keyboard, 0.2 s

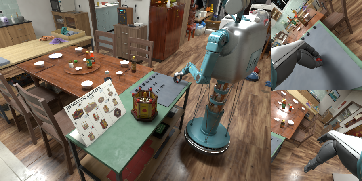R 586 236 1747, 0 100 0, -62 0 78, 96, tips 15 -12 123, 21 106 124, 4 106 125. L 425 900 1514, 0 100 0, 90 0 -44, 10, tips 15 -34 125, 21 -59 127, 4 -58 126. Base. Camera 927, 0 55 83, 100 0 0

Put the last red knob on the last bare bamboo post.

L> a11 r21 s19 q1 x10
